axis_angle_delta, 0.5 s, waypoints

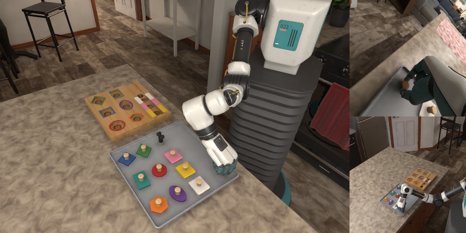R 581 -27 22, 0 0 -100, 21 98 0, 7, tips 15 31 124, 16 61 125, 6 44 71, -10 40 64, -21 40 57. Base. Camera 1086 105 662, -66 -40 -64, -51 86 -1

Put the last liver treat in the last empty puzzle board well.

position: -1.0 -5.6 4.7; rotation: 0.01 0.00 -1.00 11.9; gripper: 0.0; thumb: 0.1 1.2 -0.3; index: 0.1 -1.2 -0.4; middle: 0.0 0.0 -0.6; ring: 0.0 0.1 -0.6; little: 0.0 0.1 -0.4
base: 0.0 0.0 0.0
